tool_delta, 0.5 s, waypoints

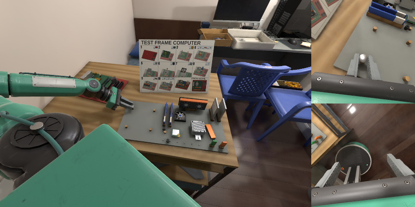R 431 291 67, 0 100 0, 77 0 -64, 110. L -135 536 482, 76 64 7, 10 -1 -99, 19. Base. Head 40 47. Camera 575, 0 73 68, 100 0 0

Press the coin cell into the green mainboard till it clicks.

R500500500500500500500 L512507491500502452497 B500500500 E499500
